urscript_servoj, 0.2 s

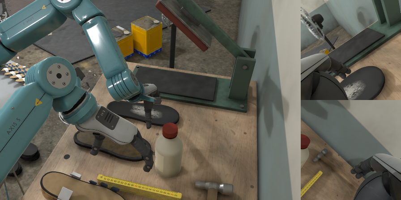R joints 115 3 -77 79 65 -96 72, 566 40 232, 0 0 -100, 100 0 0, 96, tips 15 -12 123, 21 106 124, 4 106 125. L joints -43 148 35 101 85 -80 152, 557 350 69, 19 3 -98, 0 -100 -3, 96, tips 15 12 123, 21 -106 124, 4 -106 125. Torso joints 229. Camera 725 -310 726, -20 72 -66, 97 26 0
servoj([2.0058, 0.0608, -1.3368, 1.3835, 1.1293, -1.6831, 1.2487]) # right
rq_move(0) # right
set_thumb([0.015, -0.012, 0.123]) # right
set_index([0.021, 0.106, 0.124]) # right
set_middle([0.004, 0.106, 0.125]) # right
servoj([-0.7433, 2.5805, 0.6045, 1.7607, 1.4798, -1.3989, 2.6496]) # left
rq_move(0) # left
set_thumb([0.015, 0.012, 0.123]) # left
set_index([0.021, -0.106, 0.124]) # left
set_middle([0.004, -0.106, 0.125]) # left
set_torso([0.229])

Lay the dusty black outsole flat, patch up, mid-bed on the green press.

servoj([2.0072, 0.0606, -1.3360, 1.3837, 1.1299, -1.6842, 1.2488]) # right
servoj([-0.7705, 2.4818, 0.6747, 1.8216, 1.4008, -1.4736, 2.6588]) # left
